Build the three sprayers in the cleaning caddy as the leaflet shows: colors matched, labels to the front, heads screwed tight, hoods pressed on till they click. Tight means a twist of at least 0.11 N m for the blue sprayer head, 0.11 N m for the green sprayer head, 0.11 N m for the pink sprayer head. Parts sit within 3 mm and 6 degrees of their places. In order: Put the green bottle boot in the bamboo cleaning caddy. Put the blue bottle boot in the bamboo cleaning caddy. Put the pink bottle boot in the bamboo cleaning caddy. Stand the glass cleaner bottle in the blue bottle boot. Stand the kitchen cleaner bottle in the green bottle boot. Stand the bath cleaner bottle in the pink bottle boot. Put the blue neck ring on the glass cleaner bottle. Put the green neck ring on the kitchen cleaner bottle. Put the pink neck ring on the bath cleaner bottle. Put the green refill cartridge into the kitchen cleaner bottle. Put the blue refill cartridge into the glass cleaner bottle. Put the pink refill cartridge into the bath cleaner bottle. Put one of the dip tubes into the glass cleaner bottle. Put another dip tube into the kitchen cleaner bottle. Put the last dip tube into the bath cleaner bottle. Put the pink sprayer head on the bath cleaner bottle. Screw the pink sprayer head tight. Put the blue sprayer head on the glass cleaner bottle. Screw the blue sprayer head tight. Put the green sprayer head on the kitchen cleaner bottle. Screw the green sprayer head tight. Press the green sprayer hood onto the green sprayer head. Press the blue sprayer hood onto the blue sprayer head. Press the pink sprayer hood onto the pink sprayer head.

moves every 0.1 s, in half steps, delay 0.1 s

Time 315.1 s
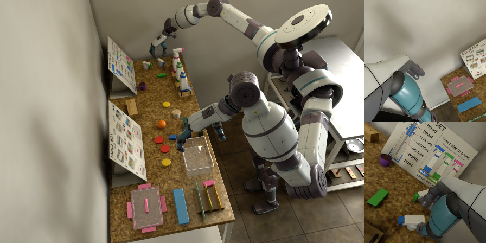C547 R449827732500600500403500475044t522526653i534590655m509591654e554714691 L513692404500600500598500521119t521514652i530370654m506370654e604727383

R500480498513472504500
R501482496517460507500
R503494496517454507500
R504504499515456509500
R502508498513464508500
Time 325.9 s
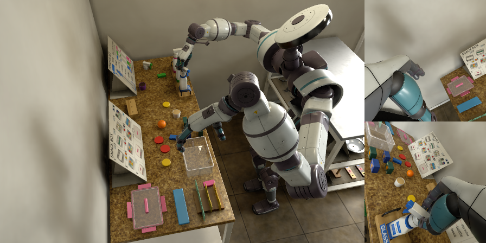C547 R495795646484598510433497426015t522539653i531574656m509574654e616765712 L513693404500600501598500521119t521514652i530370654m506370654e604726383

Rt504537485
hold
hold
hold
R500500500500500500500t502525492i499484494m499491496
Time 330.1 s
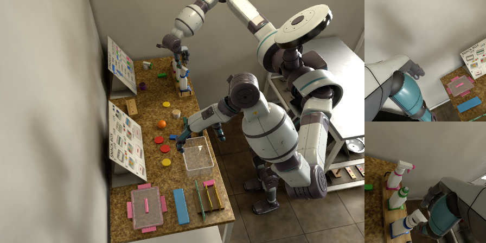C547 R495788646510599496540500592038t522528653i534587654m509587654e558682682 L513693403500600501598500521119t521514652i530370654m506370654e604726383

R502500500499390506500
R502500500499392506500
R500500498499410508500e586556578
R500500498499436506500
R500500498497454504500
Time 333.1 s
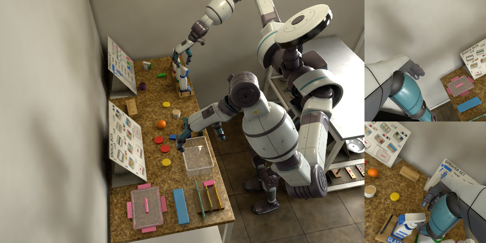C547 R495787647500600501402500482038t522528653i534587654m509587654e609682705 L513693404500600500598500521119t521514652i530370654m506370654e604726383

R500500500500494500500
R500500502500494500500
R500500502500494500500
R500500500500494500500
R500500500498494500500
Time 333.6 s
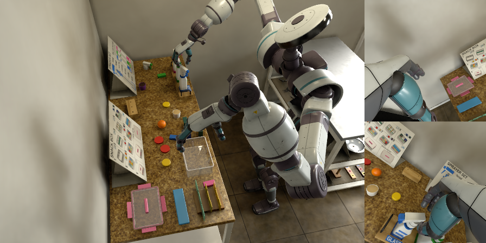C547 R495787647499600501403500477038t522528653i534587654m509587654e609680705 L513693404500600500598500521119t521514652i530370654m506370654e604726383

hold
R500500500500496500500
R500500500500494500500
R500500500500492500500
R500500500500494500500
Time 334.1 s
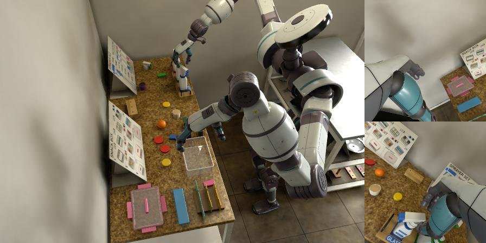C547 R495787647499600501404500472038t522528653i534587654m509587654e609680704 L513693404500600500598500521119t521514652i530370654m506370654e604726383

R500500500500494498500
R500500500500494498500
R500500500500494500500
R500500500500494500500
R500498502500494500500
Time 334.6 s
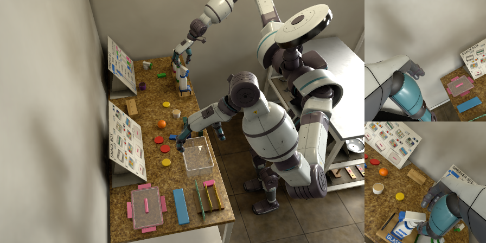C547 R495787647500600501406500467038t522528653i534587654m509587654e609680704 L513693404500600500598500521119t521514652i530370654m506370654e604726383

R500500502498494500500
hold
R500500500500494500500
R500498500500494500500
R500500500500494500500e507518509
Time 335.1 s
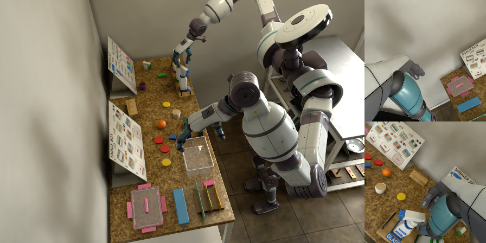C547 R495787648500600501407500462038t522528653i534587654m509587654e610681705 L513693404500600500598500521119t521514652i530370654m506370654e604726383

R505500509e521542522
R507500517500498500500e533568532
R506498515498498502500e536586537
R503502507500496500500e523590532
R497502493500494500500e510588526
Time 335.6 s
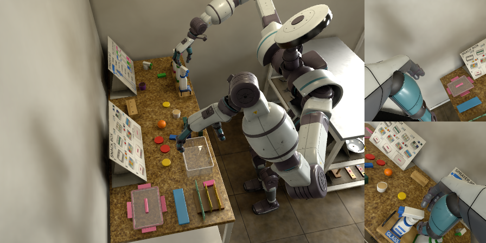C547 R496787650499600500409499459038t522528653i534587654m509587654e615693711 L513692404500600501598500521119t521514652i530370654m506370654e604727383

R493504483502492498500e497584520
R493502483502492498500e490558510
Re495528505
hold
hold
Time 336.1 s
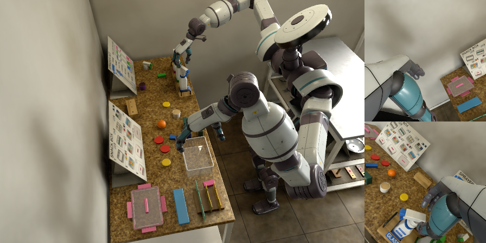C547 R494787647500600501411500455038t522528653i534587654m509587654e616710715 L513693404500600501598500521119t521514652i530370654m506370654e604726383

hold
hold
Ri500501500
Rt500504500i500497500m500496500
hold
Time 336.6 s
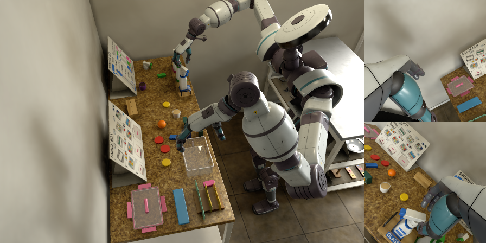C547 R495787647500600501411500455038t522529653i534587654m509587654e616710715 L513693404500600500598500521119t521514652i530370654m506370654e604726383

Rt500504500m500496500
Rt500504500i500497500m500496500
Ri500497500m500496500
Rt499503500i500497500m500496500
Rt499503500i500497500m500496500
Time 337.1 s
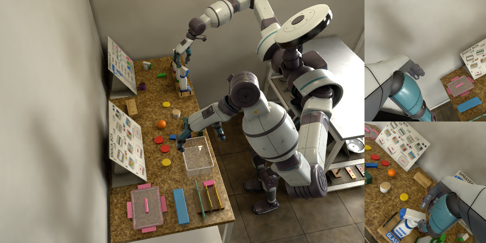C547 R495787648500600501411500455026t522535653i534582654m509580654e616710715 L513692404500600500598500521119t521514652i530370654m506370654e604726383

Rt500504500i500497500m500496500
Rt500504500i500497500m500496500
Rt500504500i500497500m500496500
Rt500504500i500497500m500495500
Rt500504500i500497500m500495500
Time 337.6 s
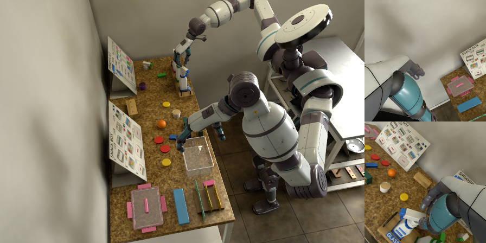C547 R495787648500600501411500455015t522540653i534578654m509574654e616710715 L513693404500600500598500521119t521514652i530370654m506370654e604726383

Rt500504500i500496500m500495500
Rt500504500m500495500
Rt500504500i500496500m500495500
Rt500504500i500496500
Rt500504500i500496500
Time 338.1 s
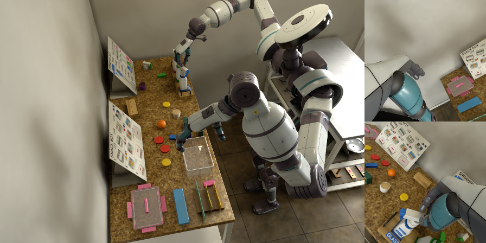C547 R495787648500600501411500455003t522546653i534572654m509566654e616710715 L513693404500600500598500521119t521514652i530370654m506370654e604726383

Rt500504500i500496500
R497520495t499504500i500496500
R494548489498502500500i500496500
R493550491498518500500t500501500i499500500m500499500
R500538498498540498500t501512496i499498499m499495498
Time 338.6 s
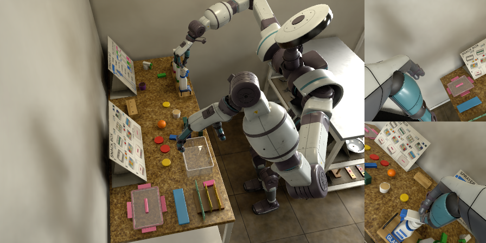C547 R493790646499600499410498456000t521549654i533563653m509563653e614712715 L513692403500600500598500521119t521514652i530370654m506370654e604726383

R504536503501556496500t504526489i498494497m499490495e495522503
R502536502501560496500t506538481i498487494m498485492e489534504
R499536504500568498500e477538502
R499534504500576498500
R500534502501582496500t505535483i497490496
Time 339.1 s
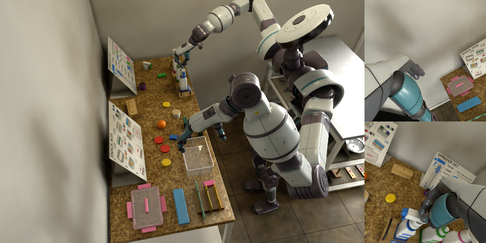C547 R494791646499600499400499507000t521552653i533560651m508560652e612716715 L514693403500600501598500521119t521514652i530370654m506370654e604727383

R498534500503592496500i497491496
R496534499503602496500
R498534502503610496500i497491496
R498534502503614496500
R498532500503594494500
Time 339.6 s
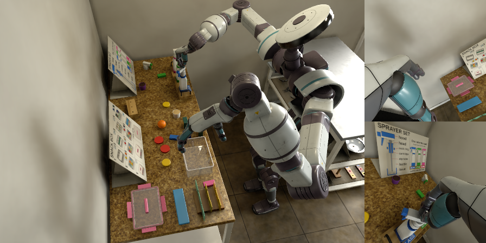C547 R494791646498600497441501581000t521552653i533560651m508559651e593732712 L514693403500600501598500521119t521514652i530370654m506370654e604726383

R498532500505556495500e431550466
R498532500505526495500e463518481
R500532500503516494500e479498492
R500532502501514496500e483486493
R497532504501514496500e483478493
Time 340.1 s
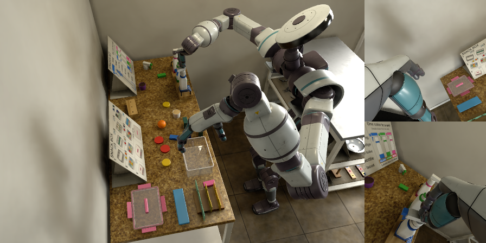C547 R494791646499600499477501597000t520552653i532560651m508559652e577741706 L514692403500600501598500521119t521514652i530370654m506370654e604726383

R498532502501514496500e483478493
R498532502501516496500e483478493
R497532504499516496500e485478493
R499532504499514496500e483478491
R500532502501514496500e485480493
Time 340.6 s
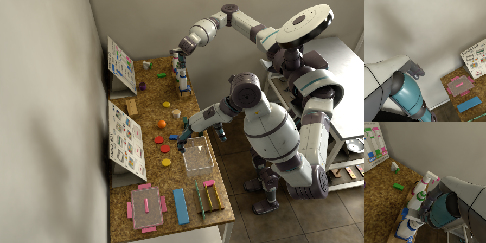C547 R494791646499600499490501600000t520552653i532560651m508559651e574734704 L514693403500600501598500521119t521514652i530370654m506370654e604726383

R500532502500514498500e485482491
R497532504498516498500e484482489
R499532504499516496500e485484491
R499532504501514496500e485488491
R497532504501514496500e485486491
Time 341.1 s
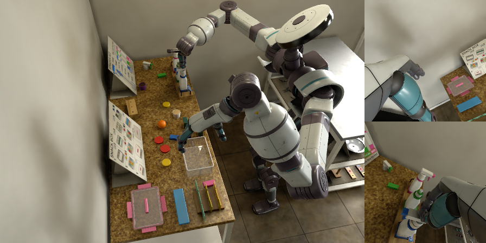C547 R494791646499600499503501600000t520552653i532560651m508560652e570729703 L514693403500600501598500521119t521514652i530370654m506370654e604727383

R497532504500516498500e485486491
R495504503500494500500e506508503
hold
Rm499488493
Rm499487493
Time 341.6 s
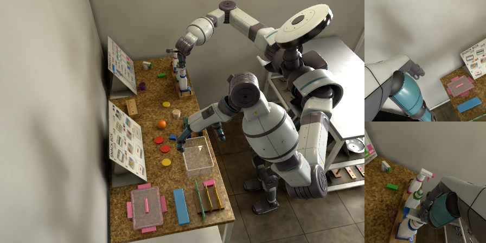C547 R494791646499600500504500600000t521553652i533561652m508560652e570728702 L513692404500600500598500521119t521514652i530370654m506370654e604726383

L500502498
hold
hold
hold
hold
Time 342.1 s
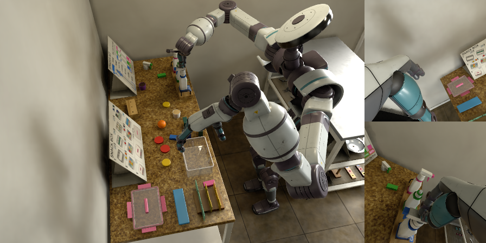C547 R494791646499600500504500600000t521553652i533561652m507559652e570728702 L513692403500600500598500521119t521514652i530370654m506370654e604726383

hold
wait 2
R500502502500498498500t505531485i498491496m500489494
R502496502500494498500t503512494i500503500m501502498e507486505
R502488502500488498500t501486500i502520503m501521502e508486503
R502480500500484498500t500477501i501526503m501523502
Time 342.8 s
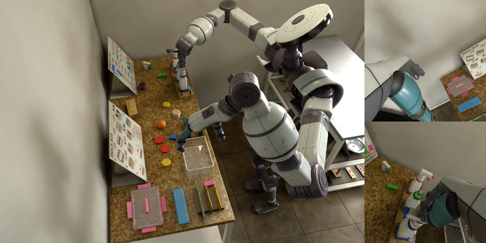C547 R494790646499600500502500600000t522553652i533563652m510561652e570726703 L513692404500600500598500521119t521514652i530370654m506370654e604726383

R504478499498482498500t499473502i501516501m501518502
R502478498498484500500t499482501i499512500m500514501
R502488500500490500500
hold
hold
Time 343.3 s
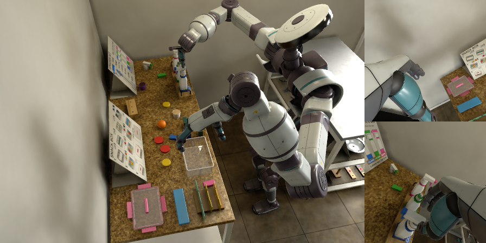C547 R494785646500600500489500599041t521527653i534589655m509588654e573725704 L513692404500600500598500521119t521514652i530370654m506370654e604726383

hold
hold
Re500492500
hold
Re496480497
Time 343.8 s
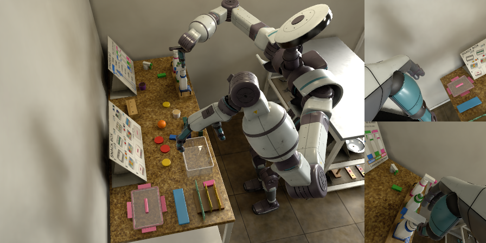C547 R494785646500600500489500599044t521526653i533590655m509590654e573725704 L513692404500600500598500521119t521514652i530370654m506370654e604726383

hold
Re500478500
Re500476500
R500500500e498476500
Re498478498
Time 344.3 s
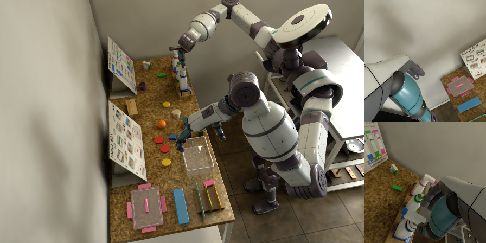C547 R494785646500600500489500599044t521526653i533590655m509590654e573720704 L513692404500600500598500521119t521514652i530370654m506370654e604726383

Re499476496 Le500500500
Re499470494
Re499478496
R498496498e501474496
Re497472493
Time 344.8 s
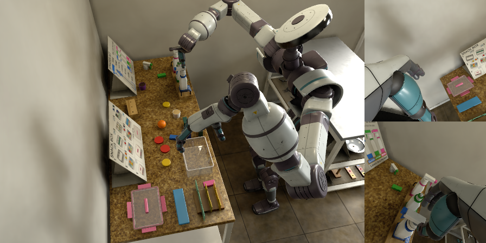C547 R494785646500600500489500599044t521526653i533590655m509590654e573714703 L513693404500600500598500521119t521514652i530370654m506370654e604726383

Re499468494
Re501464494
R500502500e497470491
Re497480493
hold
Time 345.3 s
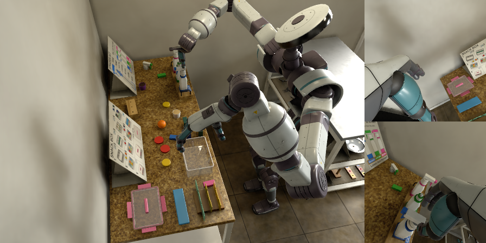C547 R494785646500600500489500599044t521526653i533590655m509590654e573706701 L513692404500600500598500521119t521514652i530370654m506370654e604726383

hold
hold
hold
R500472500e509508508
R500440500e512522512
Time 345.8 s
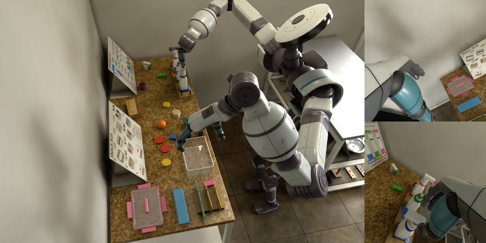C547 R494785646500600500489500599044t521526653i533590655m509590654e573705701 L513692404500600500598500521119t521514652i530370654m506370654e604726383

R500410500e512524512
R500396502
R500398502500500498500e508476499
R500404500e509452493
R500420498e508444489
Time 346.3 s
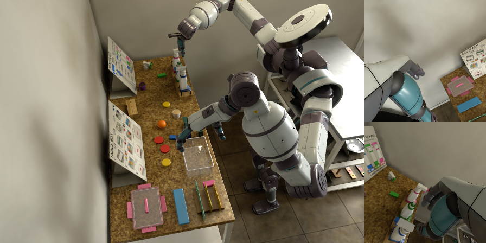C547 R494761646500600500489500599044t521526653i533590655m509590654e575706703 L513692404500600500598500521119t521514652i530370654m506370654e604726383

R498436498e506450489
R496464497500500500500e503468492
hold
hold
hold
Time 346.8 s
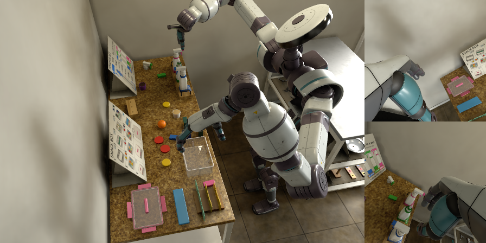C547 R494750646500600500489500599044t521526653i533590655m509590654e577697701 L513693403500600500598500521119t521514652i530370654m506370654e604726383

hold
hold
hold
hold
R500504498498500498500
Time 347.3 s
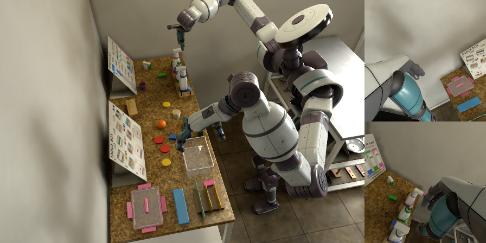C547 R494750646500600500489500599044t521526653i533590655m509590654e577697701 L513692404500600500598500521119t521514652i530370654m506370654e604726383

R503506496496500497500
R503508494494500497500
R505510495494500497500
R505512493494502497500
R506514491492502497500
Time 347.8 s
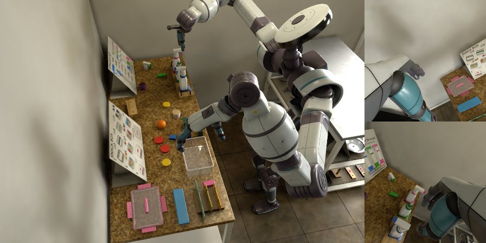C547 R495752645503600496489504599044t521526653i533590655m509590654e577698701 L513692404500600500598500521119t521514652i530370654m506370654e604726383

R506516489490502496500e499520506
R508518489489502496500e499524506
R508520487489502494500e499522506
R511520486487502494500
R511522484485504491500
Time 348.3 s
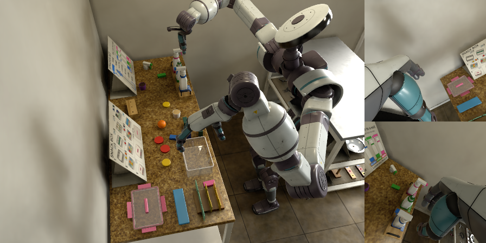C547 R497757641506599487491513599044t521526653i533590655m509590654e577702702 L513692404500600500598500521119t521514652i530370654m506370654e604726383

R513520484485504491500e501520506
R515522484485504491500e503526509
R517524483483506491500e505526509
R517524481481506491500e507526509
R516522480481506491500e507526509
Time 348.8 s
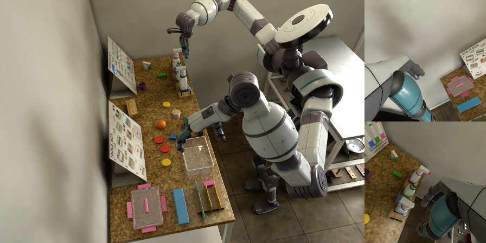C547 R501762636513596473497527596044t521526653i533590655m509590654e577707704 L513693404500600500598500521119t521514652i530370654m506370654e604726383

R517522481481508491500e507528509
R519520481482508489500e505526507
R521518481480508488500e507528507
R521518481480510488500e510528510
R521516481478512488500e513524508
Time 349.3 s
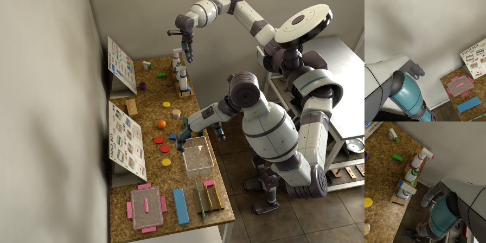C547 R506767630518588457507543590044t521526653i533590655m509590654e578714705 L513693404500600500598500521119t521514652i530370654m506370654e604726383

R523516482478512486500e512526510
R523514484478512486500e512530510
R521508483480512486500e514524511
R523506486480514486500e518522511
R525506484478514486500e521522510
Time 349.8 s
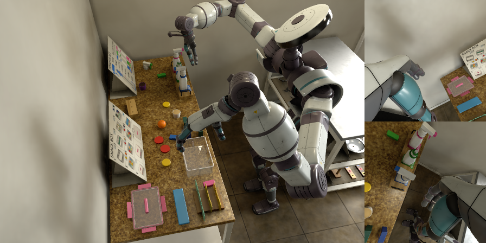C547 R512770624522576439522557579044t521526653i533590655m509590654e582721708 L513692404500600500598500521119t521514652i530370654m506370654e604726383

R525502486478516484500e525524510
R522498488478516484500e525522510
R522496490478516484500
R522492492478518484500
R521492495479518482500
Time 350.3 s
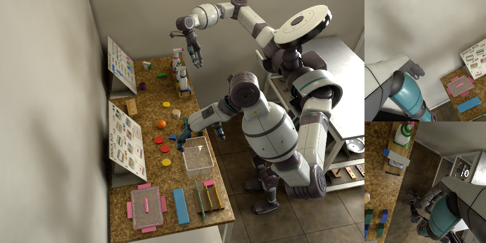C547 R518769620520560423541567563044t521526653i533590655m509590655e588726710 L513692404500600500598500521119t521514652i530370654m506370654e603727383

R519490497481520483500
R516488501483520483500e531510509
R513488504483522483500e531506509
R513490508485524481500
R512498514489526480500
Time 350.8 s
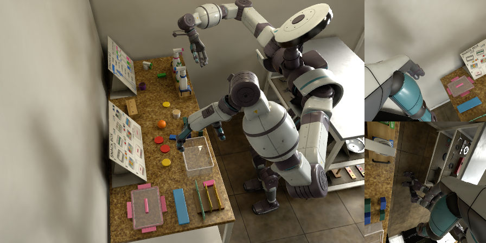C547 R522765619512544411561568542044t521526653i533590655m509590654e596730713 L513692404500600500598500521119t521514652i530370654m506370654e604726383

R507498519493526481500e537496510 Le500502498
R502498525495528481500e537484508 Le500498498
R501504531498534477500e543478509
R503502543499544471500e555474511 Le494506501
R501496553501550470500e565468513
